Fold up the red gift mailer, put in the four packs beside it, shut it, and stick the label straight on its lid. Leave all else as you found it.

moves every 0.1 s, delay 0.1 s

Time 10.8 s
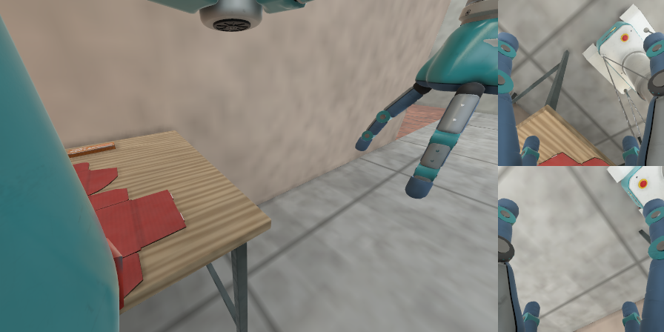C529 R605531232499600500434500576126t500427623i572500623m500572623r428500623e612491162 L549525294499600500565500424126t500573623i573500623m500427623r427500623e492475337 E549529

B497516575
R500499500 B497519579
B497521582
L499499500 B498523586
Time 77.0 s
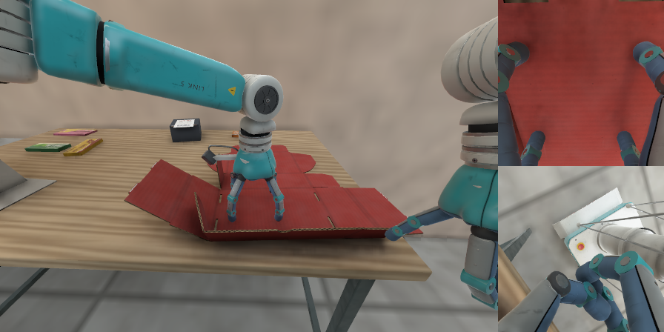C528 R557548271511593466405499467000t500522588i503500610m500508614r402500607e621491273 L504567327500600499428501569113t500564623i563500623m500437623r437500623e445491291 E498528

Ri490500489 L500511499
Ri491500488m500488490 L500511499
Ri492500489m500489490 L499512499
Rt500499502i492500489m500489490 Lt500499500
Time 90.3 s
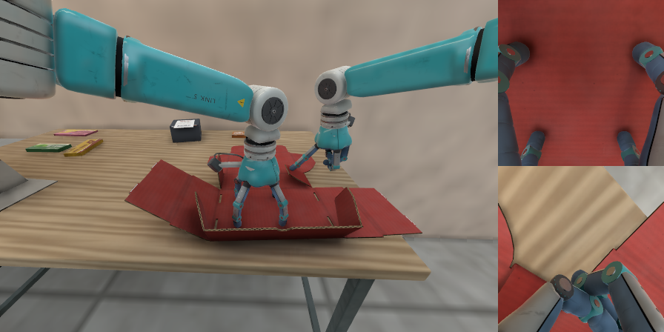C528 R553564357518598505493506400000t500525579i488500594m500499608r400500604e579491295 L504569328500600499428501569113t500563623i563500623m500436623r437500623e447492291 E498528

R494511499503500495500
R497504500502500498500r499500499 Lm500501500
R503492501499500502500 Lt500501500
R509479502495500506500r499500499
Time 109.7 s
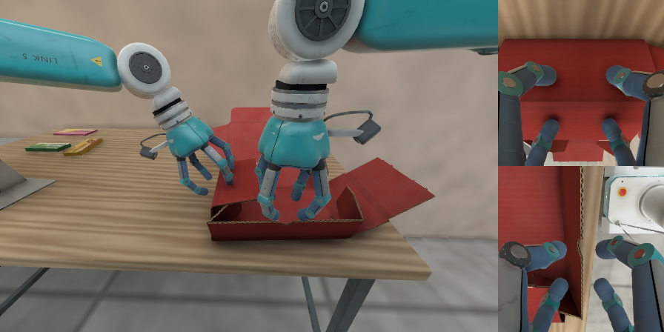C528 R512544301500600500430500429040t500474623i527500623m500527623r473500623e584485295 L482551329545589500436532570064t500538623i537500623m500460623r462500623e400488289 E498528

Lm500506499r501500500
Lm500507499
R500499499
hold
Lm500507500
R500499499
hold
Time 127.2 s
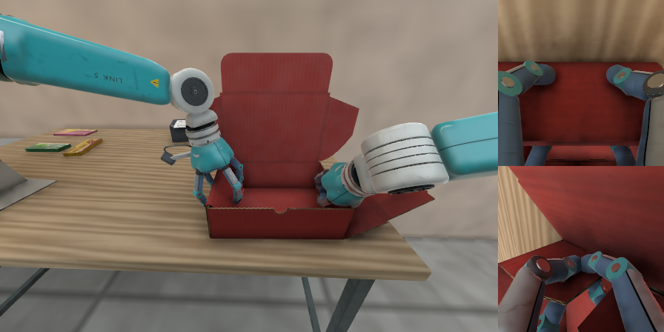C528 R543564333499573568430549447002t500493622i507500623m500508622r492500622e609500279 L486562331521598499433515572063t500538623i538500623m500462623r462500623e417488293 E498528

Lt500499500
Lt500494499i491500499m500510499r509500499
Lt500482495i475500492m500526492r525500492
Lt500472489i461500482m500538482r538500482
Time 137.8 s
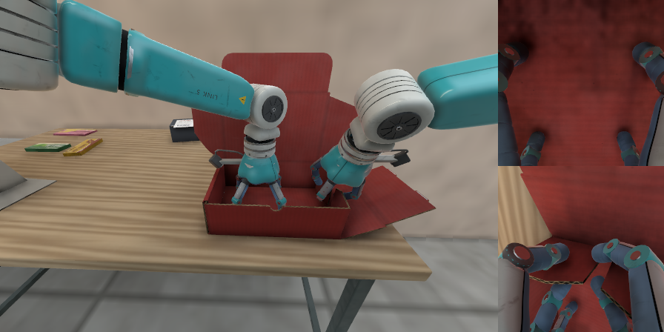C528 R542555330500590543428530438048t500468623i530500623m500530623r469500623e609489284 L504569330500600499433501574113t500563623i564500623m500437623r437500623e449491290 E498528

R506460487495503503500i508500500m500508500 L499508498
R515474494493500509500
R523486499492497514500 Li498500501m500500501
R528492501492496516500 Lr500500501
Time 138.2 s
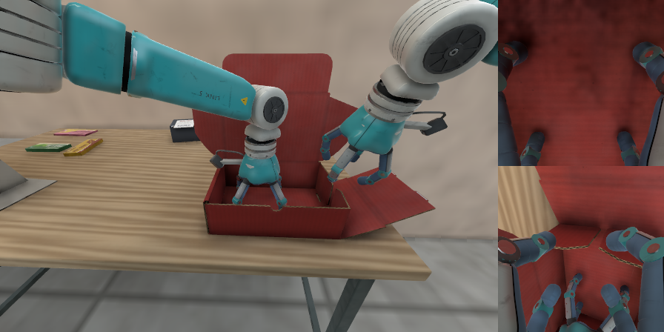C528 R548543326489593535425515436062t500462623i538500623m500537623r462500623e618481278 L505569330500600499433501574114t500564623i564500623m500437623r437500623e450491290 E498528

R530493502493497516500
R530493503493497516500
R530493503492496516500
R530493503492496517500 Li497500501
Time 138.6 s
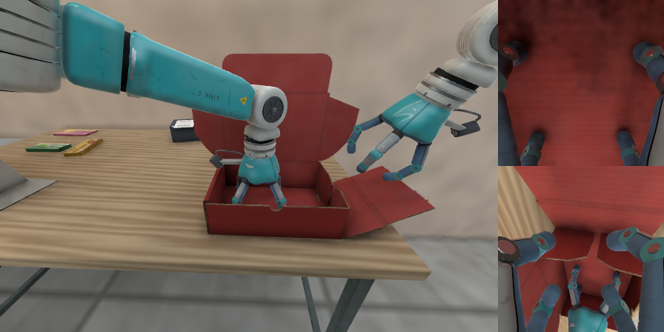C528 R560540327466591524427490432062t500462623i538500623m500537623r462500623e630478266 L504569330500600499433501574113t500564623i564500623m500437623r437500623e449491290 E498528

R530493503493497517500
R530494503493497516500
R529494503493496516500 Lr499500500
R528495502493496516500e504508492 Li496500502
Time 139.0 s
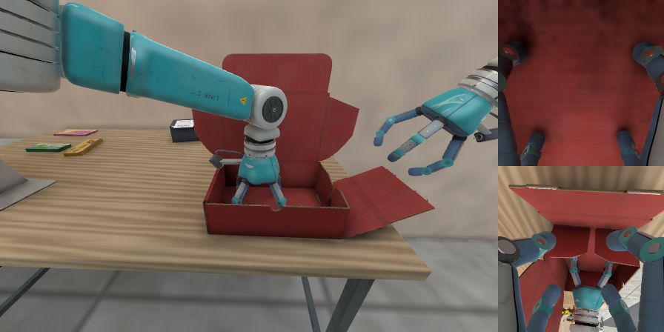C528 R572537328444582512436466431062t500462623i538500623m500537623r462500623e635480258 L504569330501600499433501574113t500564623i564500623m500437623r437500623e449491290 E498528

R528499502493496515500e501508497 Lt500499500
R526511501495497512500e499514499
R524526501497498507500
R522538500498499503500
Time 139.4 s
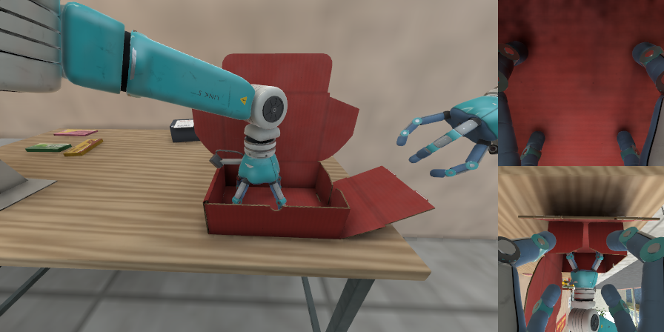C528 R584542328430571504446451432062t500462623i538500623m500537623r462500623e635485257 L504569330500600499433501574113t500563623i564500623m500437623r437500623e449491290 E498528

R518539500
R509523500 Li496500502
R502506500 Li495500502
R500500500
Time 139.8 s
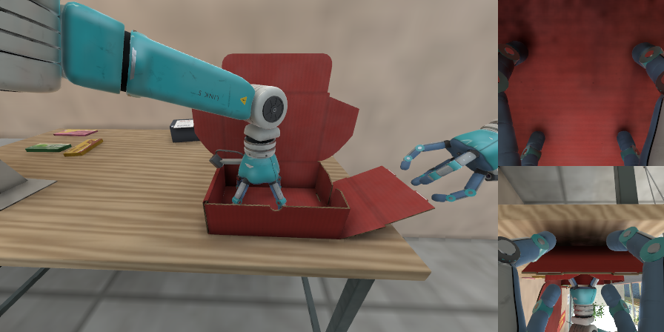C528 R588553327429570503447449432062t500462623i538500623m500537623r462500623e633492258 L504569330500600499433501574113t500563623i564500623m500437623r437500623e449491290 E498528

Li495500501
R500505500 Lt500501500
R500523500
R496534500 Lm500500499
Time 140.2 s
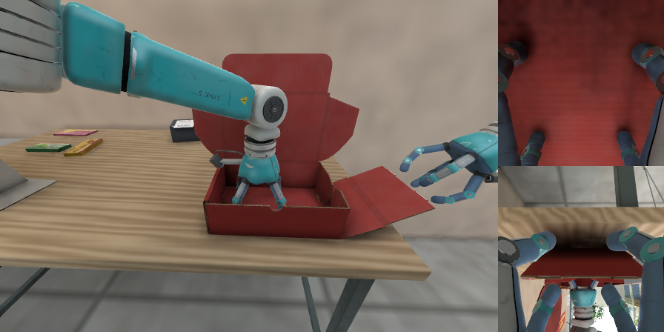C528 R588557327429571503446450432062t500462623i538500623m500537623r462500623e632494258 L504569330500600499433501574113t500563623i564500623m500437623r437500623e450491290 E498528

R484521501e493511505
R475499502501501501500e498499504
R473484502 Li494500502r499500500
R475480501500500500500
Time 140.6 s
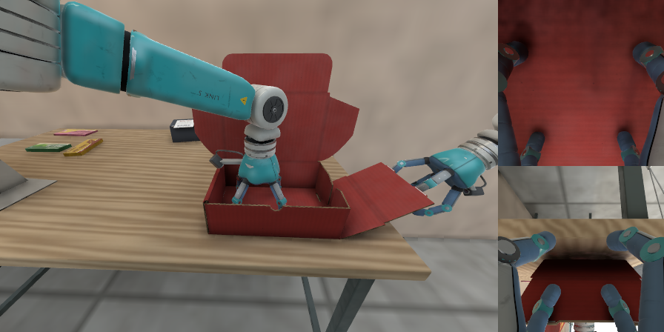C528 R579560328429570504446450432062t500462623i538500623m500537623r462500623e631496259 L504569330500600499433500574113t500564623i564500623m500437623r436500623e449491290 E498528

R474480502 Lm500500501
R472482502
R470484501
R470486501
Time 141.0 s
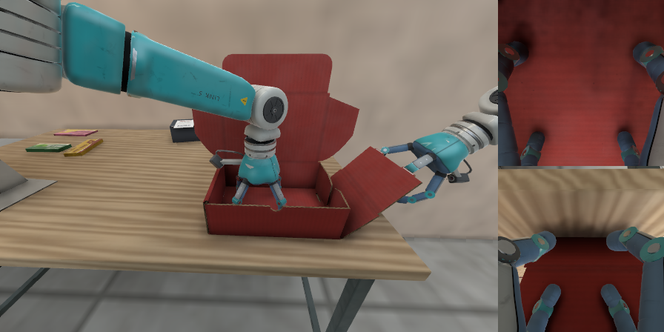C528 R568552328429570504446450432062t500462623i538500623m500537623r462500623e630493262 L504569330500600499433501574114t500564623i564500623m500437623r436500623e449491290 E498528

R470487502e494495510 Li494500502
R469489502e492495513 Lr501500500
R468491502e492497511 Lt500499500r501500500
R469495501e490500512
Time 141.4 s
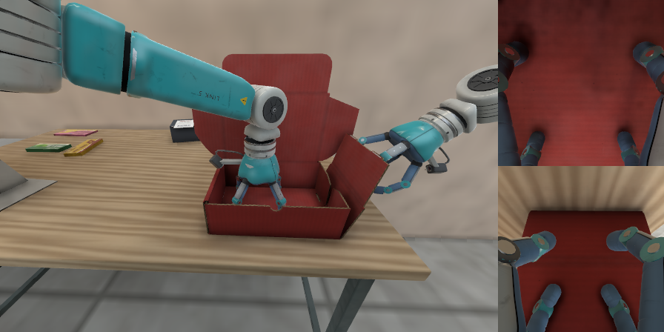C528 R554548329429570504446450432062t500462623i538500623m500537623r463500623e627491267 L504569330500600499433501574114t500564623i564500623m500437623r436500623e450491290 E498528

R474501501500500497500
R480507501499500494500
R481510501499500494500
R483510501500500494500
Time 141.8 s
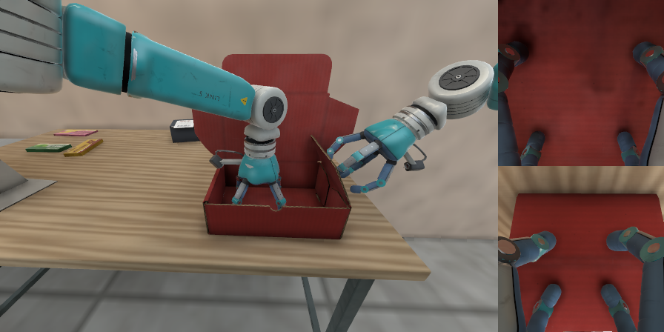C528 R545550330433574504443453433062t500462623i538500623m500537623r463500623e622491272 L504569330500600499433501574113t500564623i564500623m500437623r436500623e450491290 E498528

R489506500m500501501 Lt500499501i493500502
Lr501500501
R499502500r499500500
Rm500503501
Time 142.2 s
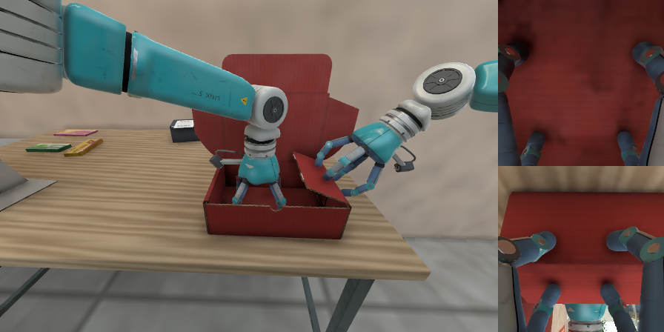C528 R542551330435576504442454432061t500462623i538500623m500536623r462500623e621491274 L504569330500600499433501574113t500564623i564500623m500437623r436500623e450491290 E498528

hold
Rm500504501 Lt500499500
R498503500499500495500m500504502
R494505500499500489500
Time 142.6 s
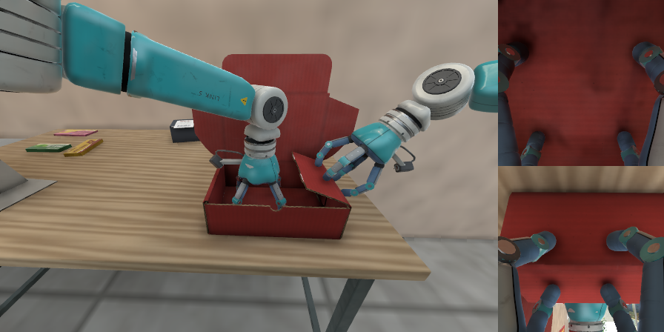C528 R542551330437578503441455433061t500462623i538500623m500537623r462500623e620491275 L504569330500600499433501574113t500563623i564500623m500437623r436500623e449491290 E498528

R492507500499500485500m500504502r501500500
R493508500499501483500 Li493500501
R494508501499501483500
R495508501500500485500 Lr502500501
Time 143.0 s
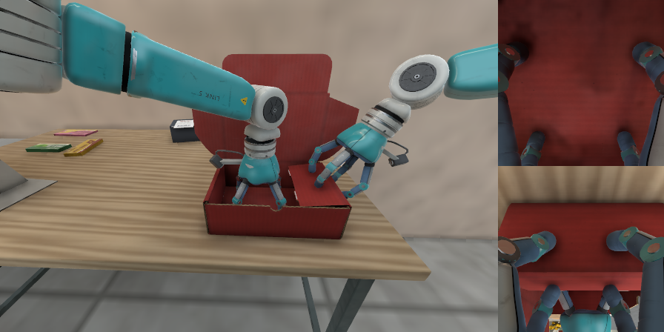C528 R540555330456590502432469433065t500462623i538500623m500541625r462500623e614486281 L504569330500600499433501574113t500563623i564500623m500437623r436500623e449491290 E498528

R498507501500500489500m500498499 Lt500499500
Rm500497499e493494506
Rm500497498 Lr502500500
Rm500497499 Li492500502
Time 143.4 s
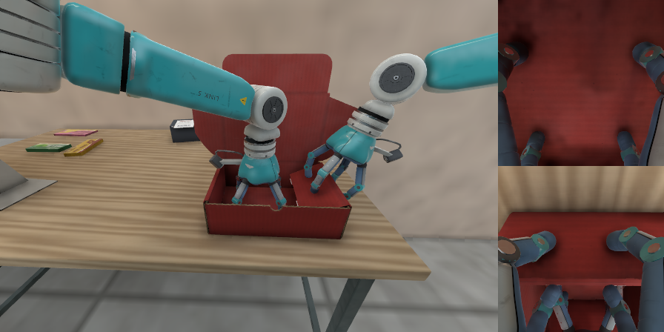C528 R539556330465594502430476433064t500462623i538500623m500540624r462500623e610483284 L504569330500600499433501574113t500563623i564500623m500437623r436500623e449491291 E498528

Rm500497499
R500504500499500497500m500497499
R498510501499500493500
R496514501499500491500
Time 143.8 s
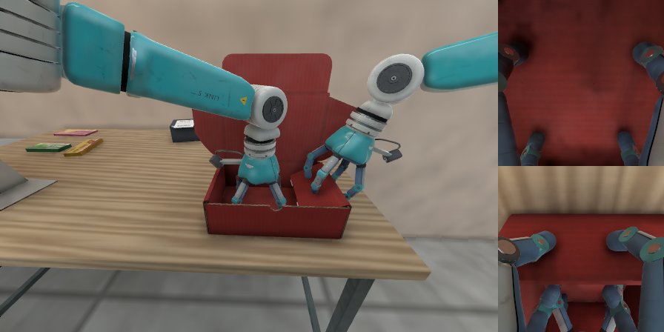C528 R539558330470595502429478433063t500462623i538500623m500538622r462500623e608483286 L504569330500600499433501574113t500564623i564500623m500437623r436500623e449491290 E498528

R496515501499500490500m500497500
R497511501500500493500
R498506500500500497500r501500501 Li492500503
Ri498500501
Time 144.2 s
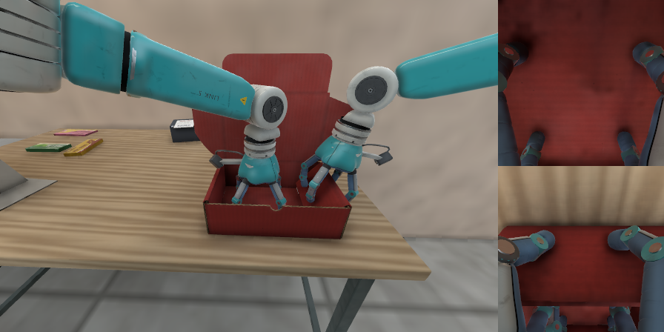C528 R538562330479598501427485434063t500461623i539500623m500538622r462500623e603484288 L504569330500600499433501574113t500564623i564500623m500437623r436500623e449491290 E498528

Rt500502500m500498501
Rt500501500i499500501m500499501r501500500 Lr503500501
Rt500513497i482500496m500483496r519500495
Rt500524492i466500487m500468487r534500486 Li492500502
